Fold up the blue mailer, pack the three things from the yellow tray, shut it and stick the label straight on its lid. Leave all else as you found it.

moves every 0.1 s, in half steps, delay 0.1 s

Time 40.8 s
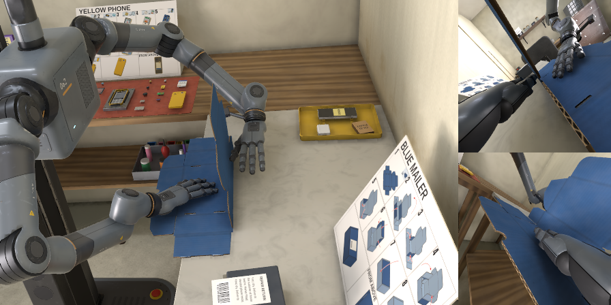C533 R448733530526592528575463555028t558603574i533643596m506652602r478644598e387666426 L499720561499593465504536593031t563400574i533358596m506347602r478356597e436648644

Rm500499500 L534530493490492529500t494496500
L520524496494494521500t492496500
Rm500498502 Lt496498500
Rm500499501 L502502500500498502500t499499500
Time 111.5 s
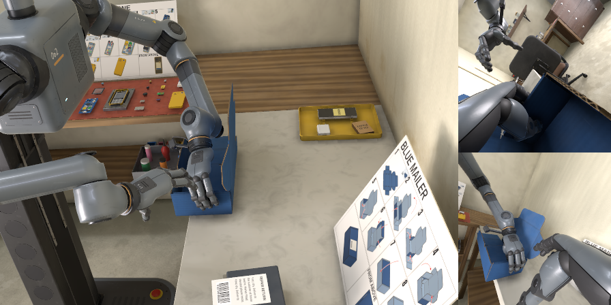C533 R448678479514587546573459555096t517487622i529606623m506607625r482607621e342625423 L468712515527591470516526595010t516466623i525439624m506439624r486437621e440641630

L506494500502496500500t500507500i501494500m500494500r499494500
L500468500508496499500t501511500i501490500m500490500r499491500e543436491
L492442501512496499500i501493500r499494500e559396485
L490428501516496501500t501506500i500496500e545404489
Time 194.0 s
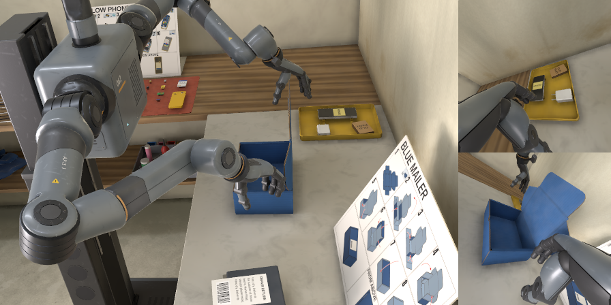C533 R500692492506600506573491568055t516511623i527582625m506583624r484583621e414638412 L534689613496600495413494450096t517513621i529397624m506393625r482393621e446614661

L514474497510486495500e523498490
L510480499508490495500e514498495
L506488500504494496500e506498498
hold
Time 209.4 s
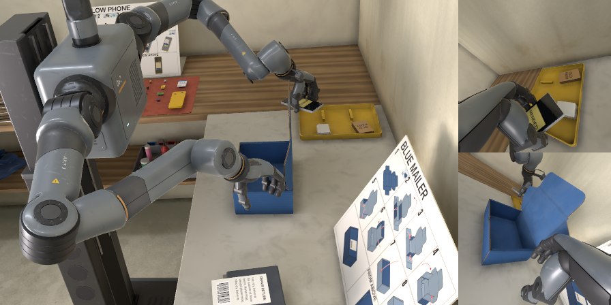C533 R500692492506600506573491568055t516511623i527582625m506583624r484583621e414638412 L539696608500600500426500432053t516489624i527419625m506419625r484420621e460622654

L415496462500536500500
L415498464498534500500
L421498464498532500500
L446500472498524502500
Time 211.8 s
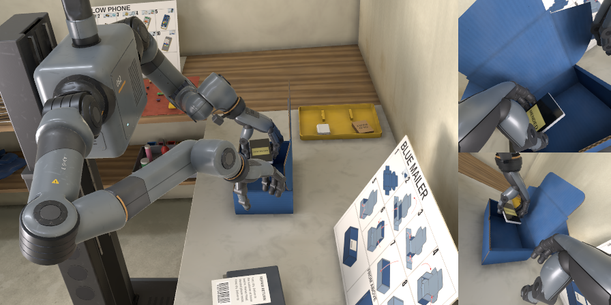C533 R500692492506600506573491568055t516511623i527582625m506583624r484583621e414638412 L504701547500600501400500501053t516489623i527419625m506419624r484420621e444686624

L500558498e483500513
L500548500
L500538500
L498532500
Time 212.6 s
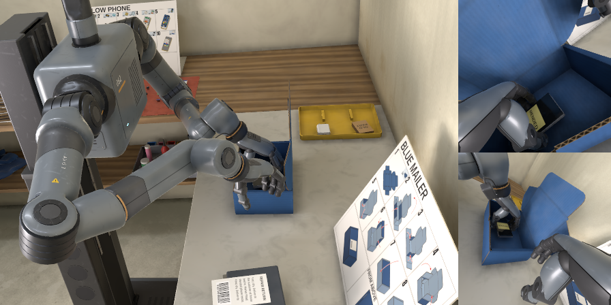C533 R500692492506600506573491568055t516511623i527582625m506583624r484583621e414638412 L504717546500600500400500501053t516489623i527419625m506419624r484420621e438687626

hold
Lt500492500i500504500m500502500r500501500
Lt500499500i500501500m500501500r500501500
Lt500501500i500499500m500499500r500499500
Lt500501500i500498500m500498500r500498500
Lt500501500i500498500m500497500r500497500
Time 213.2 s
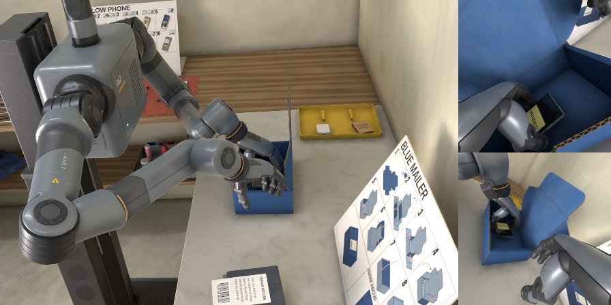C533 R500692492506600506573491568055t516511623i527582625m506583624r484583621e414638412 L504717546500600500400500501057t516491624i527418625m506418625r484419621e438687626

Lt500502500i500497500m500497500r500496500
Li500497500m500497500r500496500
hold
Lt501501500
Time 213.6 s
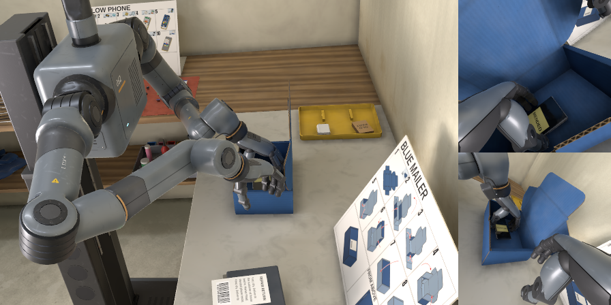C533 R500692492506600506573491568055t516511623i527582625m506583624r484583621e414638412 L504717546500600500400500501062t516493624i527414625m506414624r484414621e438687626

Lt501500500
L500490500
L500472502
L500450502
L500430500
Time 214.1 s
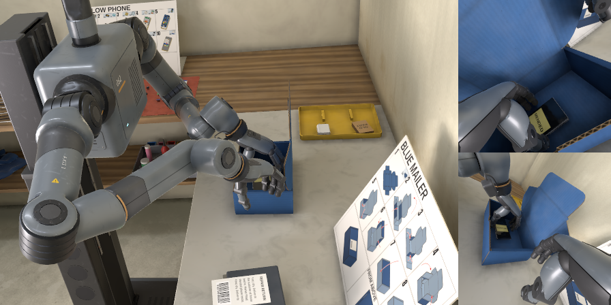C533 R500692492506600506573491568055t516511623i527582625m506583624r484583621e414638412 L504714546500600500400500501062t517493624i527414625m506414624r484414621e439687625

L498420500e533494485
L500416502
L500432500
L500464500
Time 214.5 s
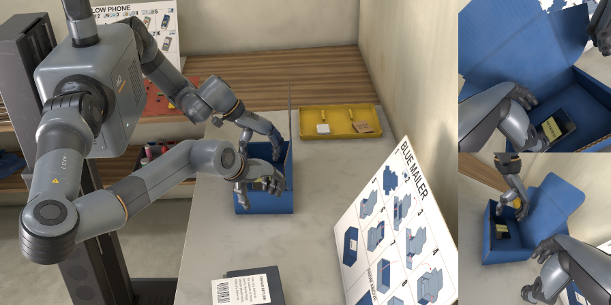C533 R500692492506600506573491568055t516511623i527582625m506583624r484583621e414638412 L504698546500600500400500501062t517493624i527414625m506414624r484414621e445686623

hold
hold
hold
L499500540500498500500t500498500i500501500m500501500r500502500
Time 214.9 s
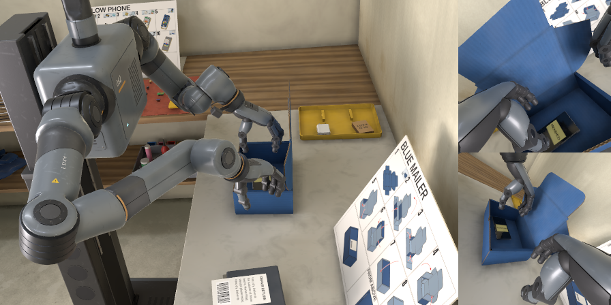C533 R500692492506600506573491568055t516511623i527582625m506583624r484583621e414638412 L504693546500600500400500501062t517493624i527414625m506414624r484414621e447686621

L498500580500496500500t500491500i500504500m500502500
L495500599500496500500t500497500i500501500m500501500
L495500599500496498500t500490500i500506500m500504500e437474573
L499498594t500503500i500499500m500501500e414502531
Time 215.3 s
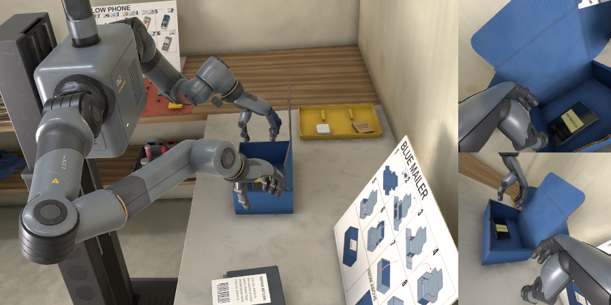C533 R500692492506600506573491568055t516511623i527582625m506583624r484583621e414638412 L504693563500600499400500498055t517487624i527417625m506416625r484416621e438684631

L503496592502496500500i500499500e390546456
L513498595502492500500e412542450
L527498592e459510489
L539496589502494500500e487494513
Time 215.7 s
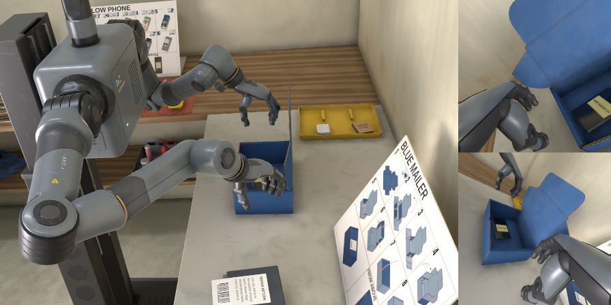C533 R500692492506600506573491568055t516511623i527582625m506583624r484583621e414638412 L505693583500600499400500495057t517490624i527417625m506417625r484416621e419688630

L546496585502494500500
L561500560502494500500
L579500532
L593500515502496498500
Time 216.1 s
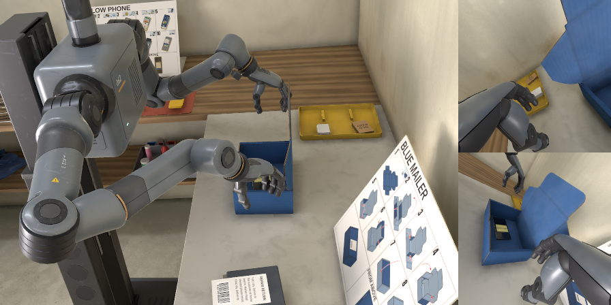C533 R500692492506600506573491568055t516511623i527582625m506583624r484583621e414638412 L517692599499600500400499491057t517490624i527417625m506417625r484416621e420687632

L597502511
L597504511500496500500
L597502511500494498500
L595502509
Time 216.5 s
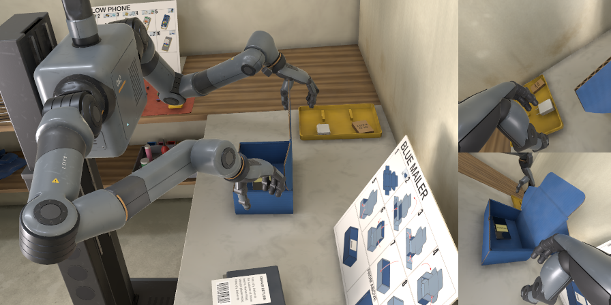C533 R500692492506600506573491568055t516511623i527582625m506583624r484583621e414638412 L538693601499600500401499488057t517490624i527417625m506417625r484416621e437685630

L595504507500496498500
L595508505500496500500
L596512501500496498500
L596516497502494498500
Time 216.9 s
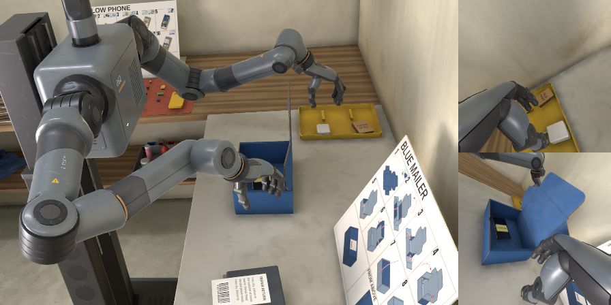C533 R500692492506600506573491568055t516511623i527582625m506583624r484583621e414638412 L558694603499600499401499485057t517490624i527417625m506417625r484416621e453680626

L594522491502494498500
L595524489500494498500
L589522489500494498500
L554512492
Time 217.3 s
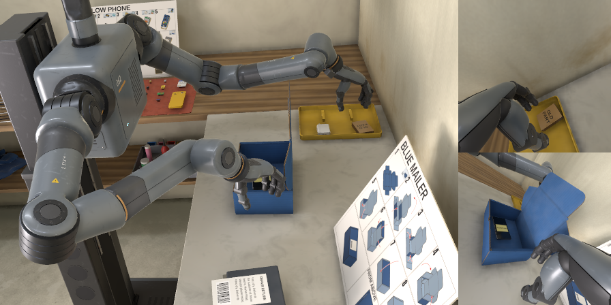C533 R500692492506600506573491568055t516511623i527582625m506583624r484583621e414638412 L579698602499600499402499481057t517490624i527417625m506417625r484416621e468672618

L518504497
hold
hold
hold
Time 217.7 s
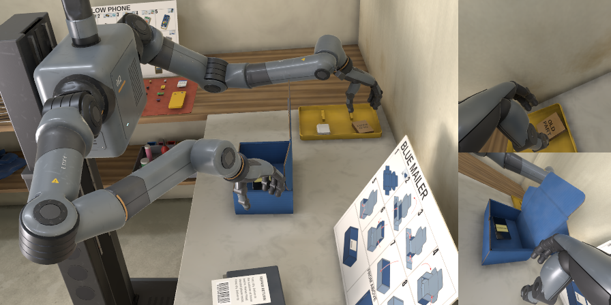C533 R500692492506600506573491568055t516511623i527582625m506583624r484583621e414638412 L583699602500600500402500480057t517490624i527417625m506417625r484416621e473669615

L500502498
L500504498
L500504498
hold
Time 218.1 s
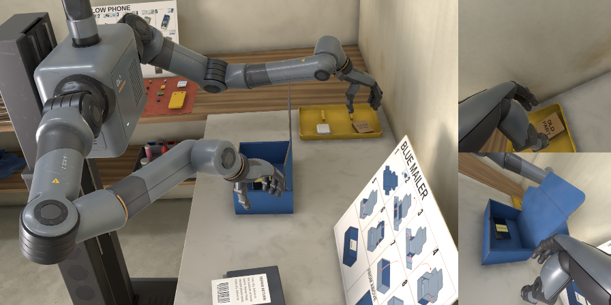C533 R500692492506600506573491568055t516511623i527582625m506583624r484583621e414638412 L583700601500600500402500480057t517490624i527417625m506417625r484416621e472669615

hold
L499532512500504500500t500498500i500502500m500502500r500502500
L498562522500508500500t500495500m500501500
L497564518t500498500m500501500
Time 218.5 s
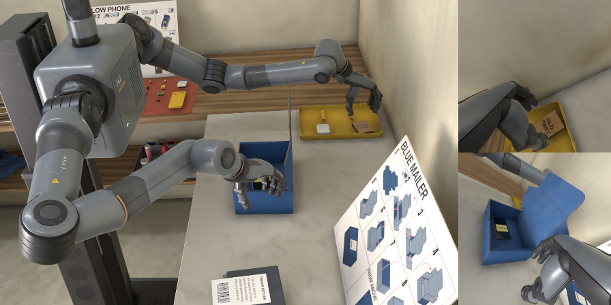C533 R500692492506600506573491568055t516511623i527582625m506583624r484583621e414638412 L583707603500600500401500483054t517488624i527418625m506418625r484417621e471671615

L500546506
L500534500t500501500
L500524498
L498516500
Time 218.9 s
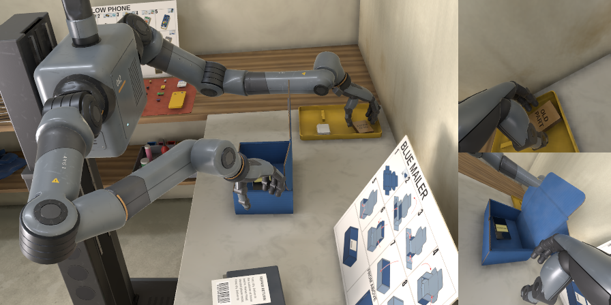C533 R500692492506600506573491568055t516511623i527582625m506583624r484583621e414638412 L583714604500600500401500484053t517488624i527418625m506418625r484418621e470672614

L494510500
L492508501
L492506501
L496504500
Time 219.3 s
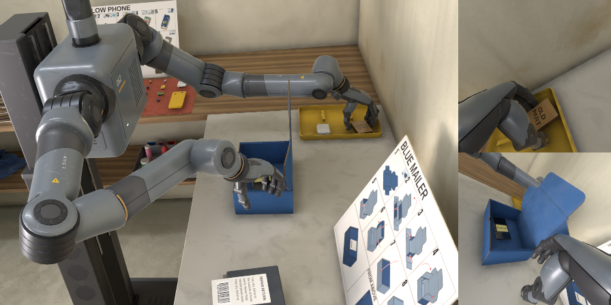C533 R500692492506600506573491568055t516511623i527582625m506583624r484583621e414638412 L582717604500600500401500484054t517488624i527418625m506418625r484418621e469673614

hold
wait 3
L498498502
L498496502
hold
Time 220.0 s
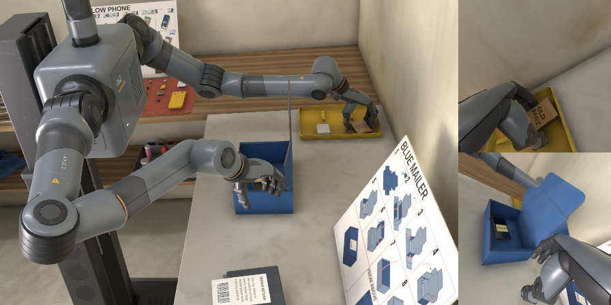C533 R500692492506600506573491568055t516511623i527582625m506583624r484583621e414638412 L582717604500600500401500484054t517488624i527418625m506418625r484418621e468673615

hold
hold
L502500500t500495500i500505500m500505500r500505500
hold
L502500500i500505500m500505500r500505500
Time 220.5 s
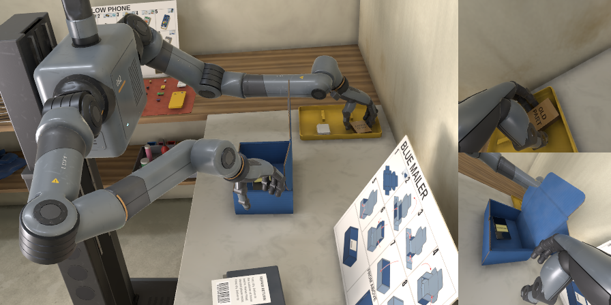C533 R500692492506600506573491568055t516511623i527582625m506583624r484583621e414638412 L582717605500600500401500483049t517486624i526421625m506420625r484420621e468673615

Lt500496500i500505500m500505500r500505500
L502500500t500501500i499505500m500505500r500505500
L502496502t500499500i500501500m500500499r501506500
L500480502t500494499i500502499m500500499
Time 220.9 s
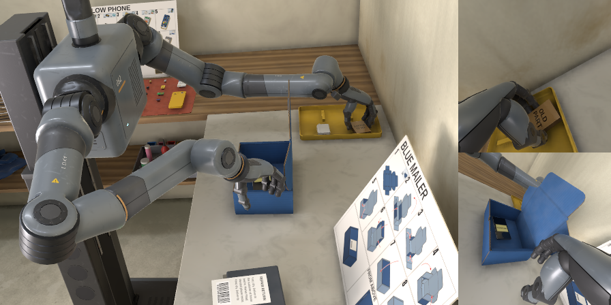C533 R500692492506600506573491568055t516511623i527582625m506583624r484583621e414638412 L582717605500600500401500484044t517485624i526425625m506425625r485427621e469673614

L500460502t501489499i500503499e503490514
L500436502t501488498i500505499m500503500
L498422500t501490499
L498444500i499507499m500505499r500502500
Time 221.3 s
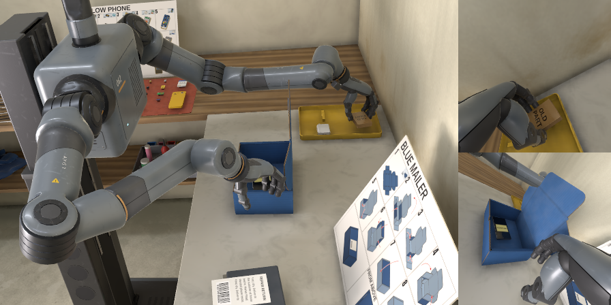C533 R500692492506600506573491568055t516511623i527582625m506583624r484583621e414638412 L582706605500600500401500483042t517482623i526425625m506424624r485429621e470671617

L500480500t501490499
Lm500504499
hold
hold
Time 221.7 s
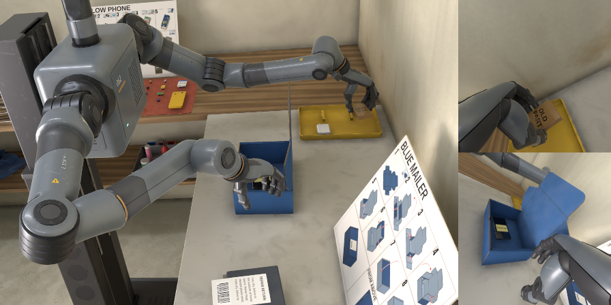C533 R500692492506600506573491568055t516511623i527582625m506583624r484583621e414638412 L582702605500600500401500483041t517483624i526425625m506425624r485430622e471670617

hold
L460488503500504500500
L422478506500508500500
L407474511500510500500
L406474509500510500500
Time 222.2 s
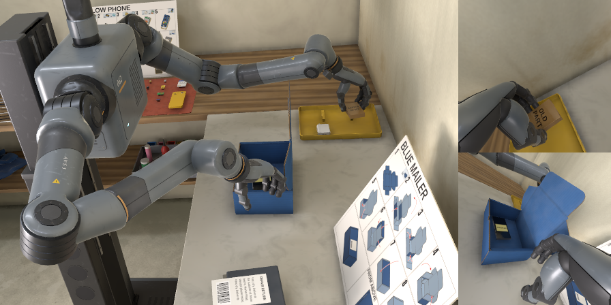C533 R500692492506600506573492568055t516511623i527582625m506583624r484583621e414638412 L575699606500600500401500486041t517483624i526425625m506425624r485430622e464674622

L408478503500508502500
L407486495500508502500
L409492489500506502500
L406496483500506502500
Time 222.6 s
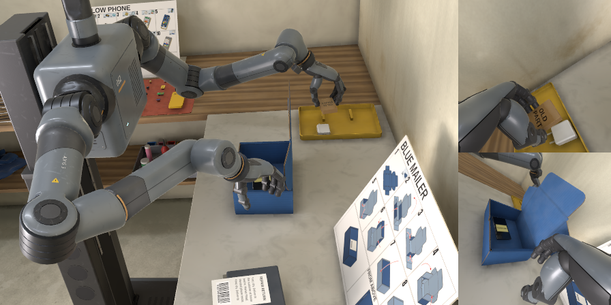C533 R500692492506600506573491568055t516511623i527582625m506583624r484583621e414638412 L555695606501600500400501493041t517483624i526425625m506425624r485430622e450680629

L406498481500506502500e431518519
L406500479e429514517
L406502477500504502500
L408500477500506502500
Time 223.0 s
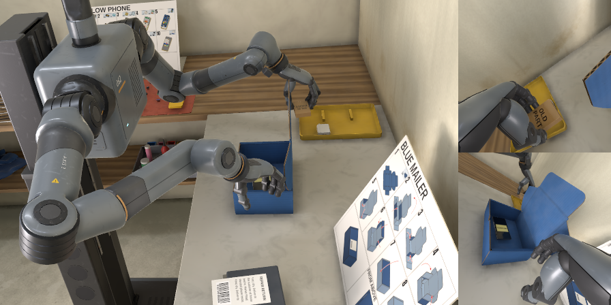C533 R500692492506600506573491568055t516511623i527582625m506583624r484583621e414638412 L535694602501600500400501496041t517483624i526425625m506425624r485430622e434684633

L408500477498506502500
L412500473498506500500
L428500451500506500500
L444500428500508502500
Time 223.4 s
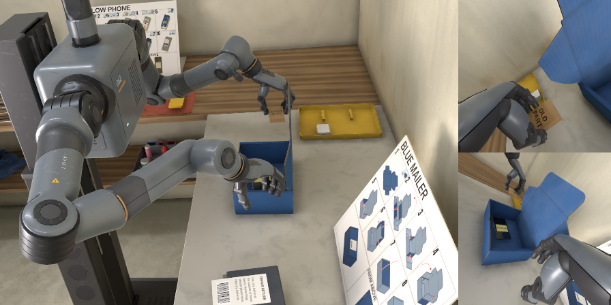C533 R500692492506600506573491568055t516511623i527582625m506583624r484583621e414638412 L516694597501600500400501500041t517483624i526425625m506425624r485430622e418686634

L456500417500508502500
L462500417498508502500e505522462
L478500415e522528446
L493500408498504500500e544524449
